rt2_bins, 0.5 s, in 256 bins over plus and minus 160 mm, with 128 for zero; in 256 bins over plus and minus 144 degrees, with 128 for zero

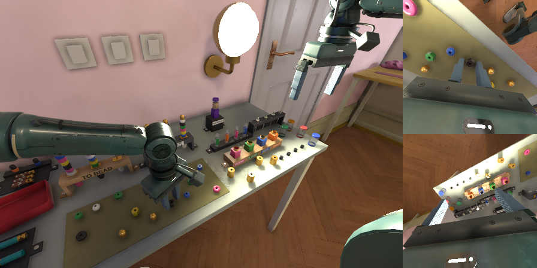R 439 -445 1031, 0 0 -100, 0 100 0, 110. L 392 -25 789, 0 -1 -100, -58 81 -1, 27. Base. Camera 113 -26 1209, 77 -24 -59, -30 -96 0

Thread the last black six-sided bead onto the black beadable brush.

0 128 128 128 128 128 128 0 128 128 120 128 128 128 192 128 128 128
